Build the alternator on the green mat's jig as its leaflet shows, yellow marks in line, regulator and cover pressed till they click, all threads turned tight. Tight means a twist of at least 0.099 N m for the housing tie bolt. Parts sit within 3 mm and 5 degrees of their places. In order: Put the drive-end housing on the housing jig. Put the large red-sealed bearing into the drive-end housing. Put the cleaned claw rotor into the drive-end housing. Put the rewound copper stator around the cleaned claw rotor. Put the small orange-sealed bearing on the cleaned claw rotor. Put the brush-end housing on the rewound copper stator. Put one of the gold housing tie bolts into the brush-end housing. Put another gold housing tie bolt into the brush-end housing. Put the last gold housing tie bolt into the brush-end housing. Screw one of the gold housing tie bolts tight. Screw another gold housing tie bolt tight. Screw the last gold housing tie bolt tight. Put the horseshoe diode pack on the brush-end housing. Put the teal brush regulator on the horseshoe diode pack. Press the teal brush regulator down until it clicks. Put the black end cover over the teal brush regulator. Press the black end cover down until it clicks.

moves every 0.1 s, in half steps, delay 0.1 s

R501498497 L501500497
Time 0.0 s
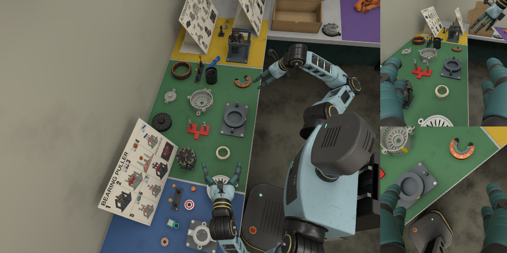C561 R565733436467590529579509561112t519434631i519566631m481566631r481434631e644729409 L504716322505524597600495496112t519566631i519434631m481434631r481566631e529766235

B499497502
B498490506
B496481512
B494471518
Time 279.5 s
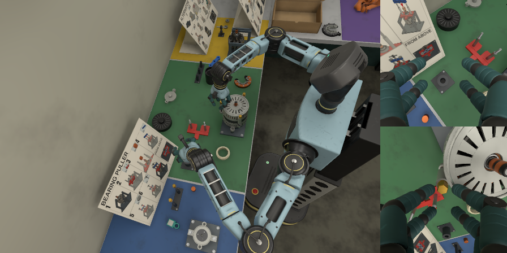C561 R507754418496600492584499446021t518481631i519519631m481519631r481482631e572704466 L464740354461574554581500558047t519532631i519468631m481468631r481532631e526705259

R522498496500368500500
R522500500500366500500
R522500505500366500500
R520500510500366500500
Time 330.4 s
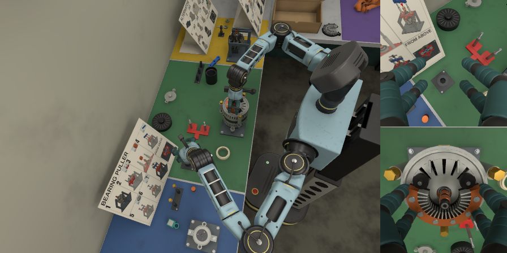C561 R526755418500600500477500403090t519448631i519554631m481549633r481453633e580704472 L464740354461574554581500558047t519532631i519468631m481468631r481532631e526705259

R503500501t499518501i501470500m501476499r501524499
Rt500499500i500501500m500501500r500499500
Rt500498500i500502500m500502500r500498500
Rt500496500i500504500m500504500r500496500
R503498501t500491500i500508500m500509500r500490500
Rt500491500i500508500m500512499r500487499
R503496501t500495500i500503500m500509499r500490499
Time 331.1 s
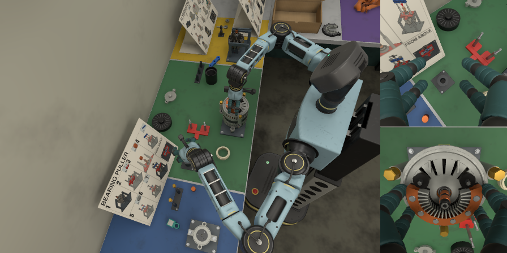C561 R526755418500600500477500403101t519442631i519559631m481554632r481448633e580704472 L464740354461574554581500558047t519532631i519468631m481468631r481532631e526705259

Rm500504499
Rt500501500i500498500r500498499
hold
hold
hold
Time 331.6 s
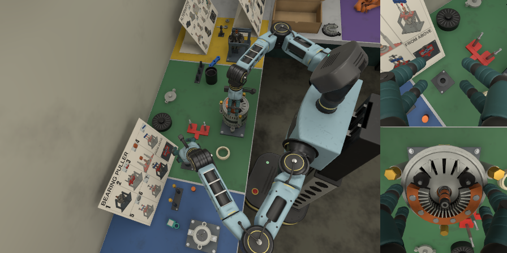C561 R526755418500600500477500403108t519438631i519562631m481562631r481438632e580704472 L464740354461574554581500558047t519532631i519468631m481468631r481532631e526705259

R504472505500492500500 L487506464490492494500
R505448511499484498500 L471516425482482486500
R506442522499470494500 L458522398478476482500
R507454530499456489500 L455524391475474479500
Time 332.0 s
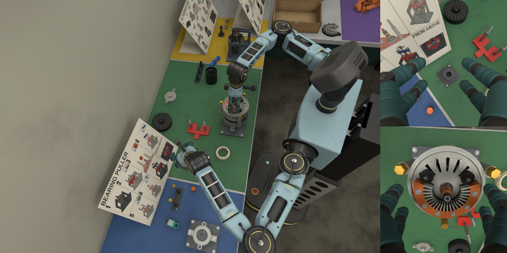C561 R526750419500600500483500402108t519438631i519562631m481562631r481438631e580703472 L461742346462579548578500563047t519532631i519468631m481468631r481532631e527704258

R509468538500446487500 L454524389475474479500
R509478542500440487500 L454524389475474476500
R510484544502438486500e505480502 L453524387475474476500
R510488544505438487500e507468501 L453524387477474475500
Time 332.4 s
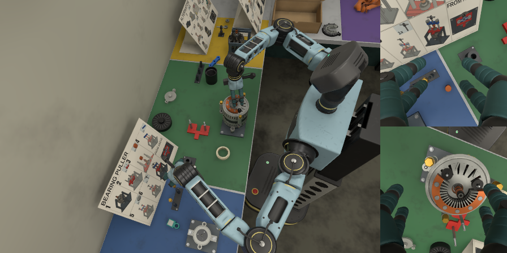C561 R527744425508600501515500401108t519438631i519562631m481562631r481438631e581700473 L453747326467589531567499574047t519532631i519468631m481468631r481532631e527704258

R510490544505438487500e505458497 L453524387477474475500
R512494543507438486500e505464497 L454526389478474473500
R512496543507436488500e507460497 L455530391480474472500
R510496544508436489500e508470498 L458538396481476474500
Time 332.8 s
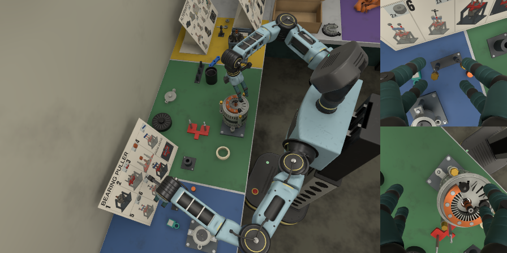C561 R529743433514599508550500414108t519438631i519562631m481562631r481438631e583695473 L444752306479597515555499583048t519532631i519468631m481468631r481532631e524705260

R510496544510436489500e508472498 L464556409483478479500
R512496543511438490500e511470499 L469574426487482482500
R512496543512438492500e514474502 L478594444490486487500
R512496543512438492500 L486610460492490493500
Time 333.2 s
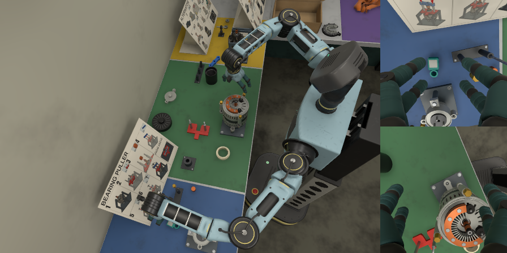C561 R530742441515597519579500439108t519438631i519562631m481562631r481438631e585689474 L438762291492599506544498590048t519532631i519468631m481468631r481532631e517707265

R513496541513436494500 L492620473494494496500
R513498541514436493500 L496616482496496497500
R513498542515436495500 L499582489497498499500
R513496542514438498500
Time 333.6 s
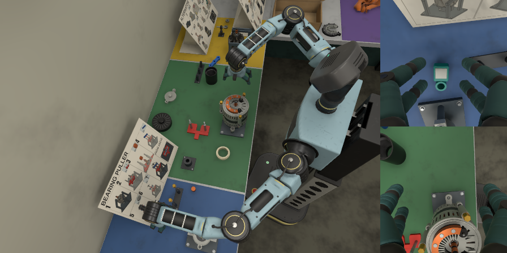C561 R531742448509594532596500473108t519438631i519562631m481562631r481438631e588687475 L436782286496600503541499591048t519532631i519468631m481468631r481532631e513712270

R513496542515438499500
R514496544513438500500
R514498544514438502500
R514498544514438502500
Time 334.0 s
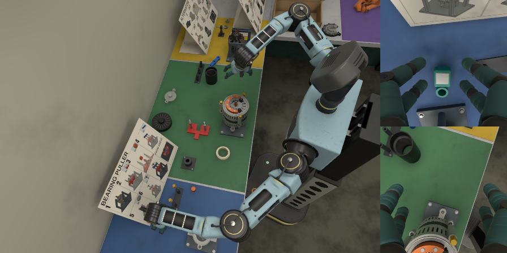C561 R533742456496591540599500511108t519438631i519562631m481562631r481438631e596687479 L436785286495600502541500591048t519532631i519468631m481468631r481532631e513713271

R513498542515436504500
R513496542513436505500
R514496544512436507500 L503498501
R514498544512438507500
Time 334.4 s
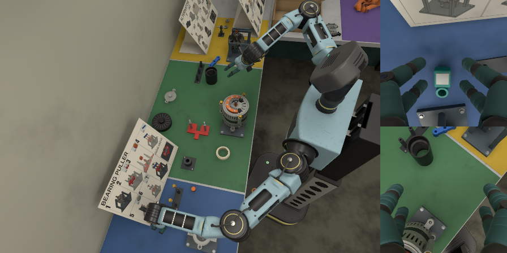C561 R534741463477588542588500548108t519438631i519562631m481562631r481438631e608689484 L436785286495600502541500591048t519532631i519468631m481468631r481532631e513714271

R515498546511438510500
R513498547511438510500
R513496547510438511500
R515496546508436512500
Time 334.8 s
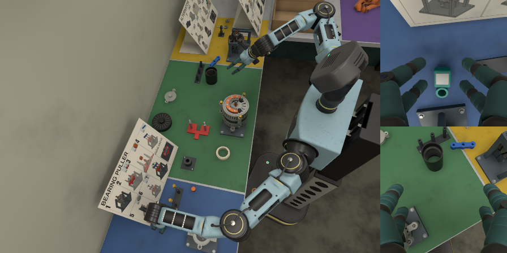C561 R536741471457583536564500577108t519438631i519562631m481562631r481438631e625695486 L436785286495600502541500591048t519532631i519468631m481468631r481532631e513714271

R515498546506436513500
R513498547506436513500
R513498547505438515500
R511496546505440515500
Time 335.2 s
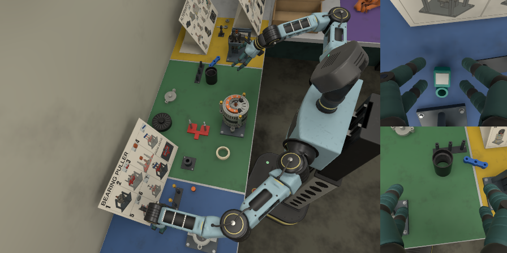C561 R537740479441579519530500595108t519438631i519562631m481562631r481438631e643702484 L436785286495600502541500591048t519532631i519468631m481468631r481532631e512714271

R509496533503458512500
hold
hold
hold
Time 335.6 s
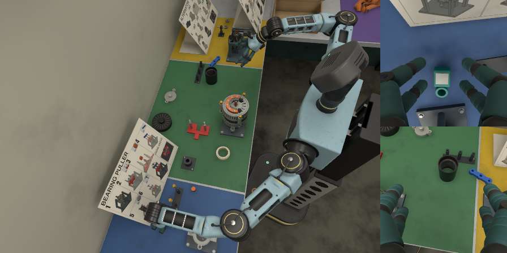C561 R538740484434575505508500600108t519438631i519562631m481562631r481438631e651705481 L436785286495600502541500591048t519532631i519468631m481468631r481532631e512714271

R502500499
hold
L504508498
L505524496500502500500
L504536494500504500500
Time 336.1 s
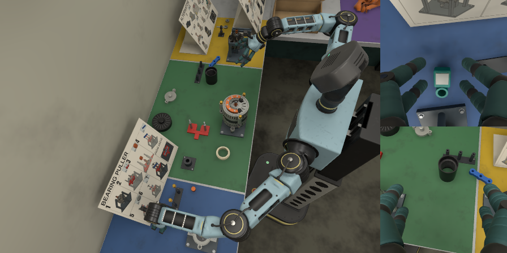C561 R538740484434575505508499600108t519438631i519562631m481562631r481438631e651705481 L436786286495600502541500591048t519532631i519468631m481468631r481532631e512714271

L502538495
L501532497
L503524501
L503516501
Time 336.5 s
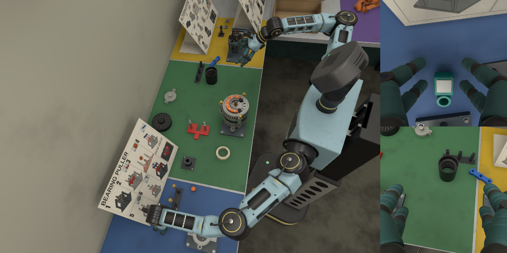C561 R538740484434575505508499600108t519438631i519562631m481562631r481438631e651705481 L436792285496600502542500591048t519532631i519468631m481468631r481532631e512716272

hold
hold
hold
Lt500488500i500512500m500512500r500488500
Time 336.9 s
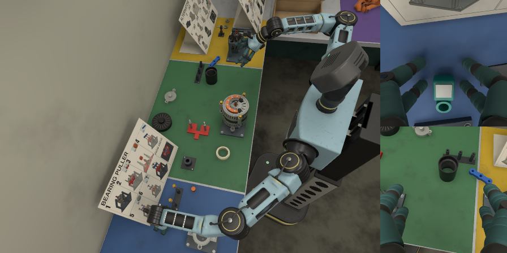C561 R538740484434575505508499600108t519438631i519562631m481562631r481438631e651705481 L436794285495600502542500591048t519532631i519468631m481468631r481532631e511717273

hold
Lt500489500i500511500m500512500r500488500
Lt500491497i500513496m500513496r500487496
Lt500482492i500527487m500529487r500472487
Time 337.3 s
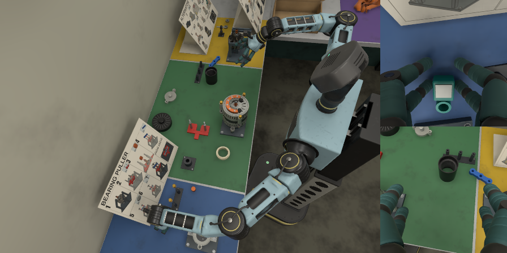C561 R538740484434575505508499600108t519438631i519562631m481562631r481438631e651705481 L436794285495600502542500591026t519520631i519479631m481477631r481523631e511717273

L502498499t500475486i500537476m500541475r500459475
Lt500483491i500526484m500538478r500462479
Lt500511505i500484507m500503500r500497500
Lt500512506r500497501
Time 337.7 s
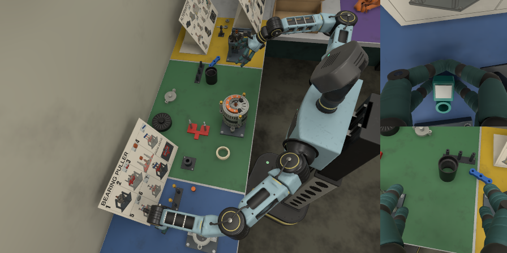C561 R538740484434575505508499600108t519438631i519562631m481562631r481438631e651705481 L436794285495600502542500591000t519507626i519497623m481479631r481521630e511717273

Lm500504501r500495501
Li500492503m500506500
Lt500501500m500507499r500493499
L502494499m500508498r500492498
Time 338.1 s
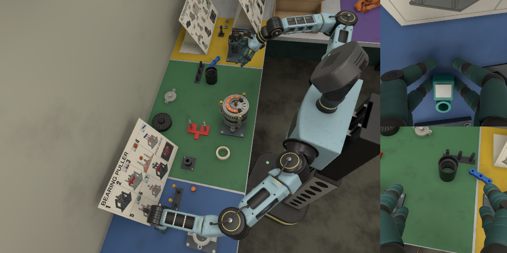C561 R538740484434575505508499600108t519438631i519562631m481562631r481438631e651705481 L436794285495600502542500591020t519519631i519482630m481478633r481522633e511717273

L502468499m500509498r500491498
L502438499t500499500i500501500m500509497r500491497
L502414499m500510497r500490497
L503406501m500511496r500489496
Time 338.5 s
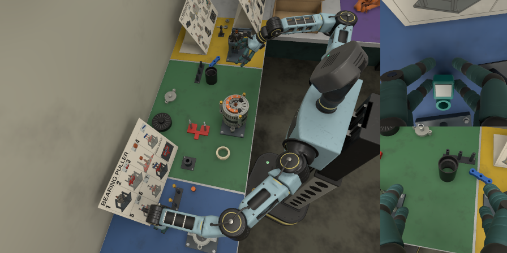C561 R538740484434575505508499600108t519438631i519562631m481562631r481438631e651705481 L436790285495600502542500591021t519519631i519482631m481478633r481522633e512715271

L503404501
L503406501m500512496r500488496
L502406499m500513496
L503406501r500487496
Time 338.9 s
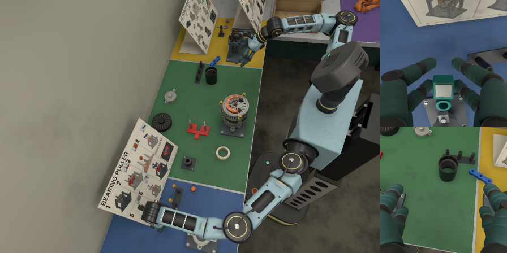C561 R538740484434575505508499600108t519438631i519562631m481562631r481438631e651705481 L436773285495600502542500591019t519518631i519482631m481478632r481522632e514711269

L502404499m500514495r500486495
L502410499i500499500
L502436499m500515495r500485495
Lm500516495
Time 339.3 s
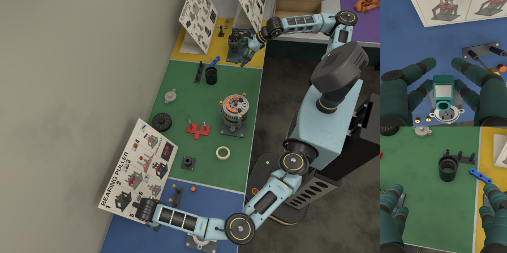C561 R538740484434575505508499600108t519438631i519562631m481562631r481438631e651705481 L436757285495600503542500591020t519518631i519482631m481478632r481521632e514708268

L503488501r500484494
Lm500517494r500483494
Lm500518494
Lr500482494
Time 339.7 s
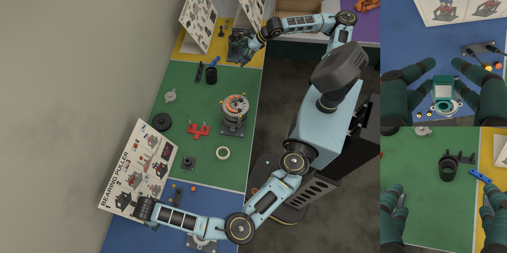C561 R538740484434575505508499600108t519438631i519562631m481562631r481438631e651705481 L436753285495600502542500591020t519518631i519482631m481478632r481521632e514707269

Lm500519493
Lr500481493 B500499500
Lm500520493 B501497500
Lm500521493r500480493 B501495500
Lm500521492 B502494500
Lm500522492r500479492 B502493500
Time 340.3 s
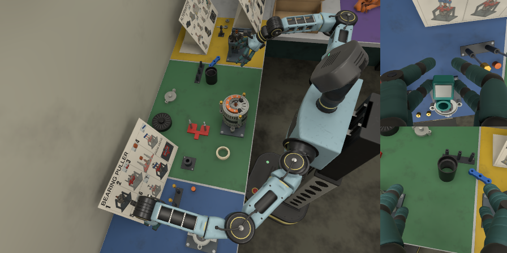C561 R538740485434575506508499600108t519438631i519562631m481562631r481438631e651705482 L436753286495600502542500591020t519518631i519482631m481479632r481521632e514707270

B502492500
Lm500523492r500478492 B502491501
Lm500523491 B503490501
Lm500524491r500477491 B503490500
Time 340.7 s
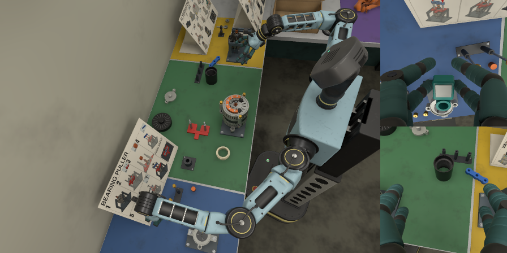C561 R539740488434575505508499600108t519438631i519562631m481562631r481438631e652705485 L437753289495600502542500591020t519518631i519482631m481479632r481521632e515707273

B502490500
Lm500525490r500476490 B502491500
Lr500475490 B503491500
Lm500526490 B502492500
